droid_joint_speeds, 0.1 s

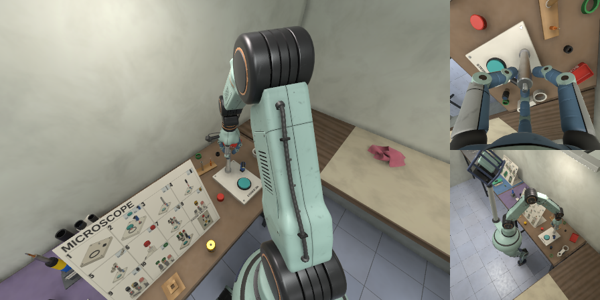R joints 31 25 106 5 43 21, 407 -245 960, 1 0 -100, 57 -82 1, 30, tips 0 -23 146, 20 12 147, -20 12 146. Torso joints 290. Base. Camera 29 153 1543, 50 -49 -72, -70 -71 0

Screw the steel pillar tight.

[-0.02, 0.00, 0.00, -0.05, 0.01, -1.87, 0.78, 0.000, 0.000, 0.000, 0.000, 0.000, 0.000, 0.000, 0.000, 0.000, 0.000, 0.000, 0.000, 0.00]
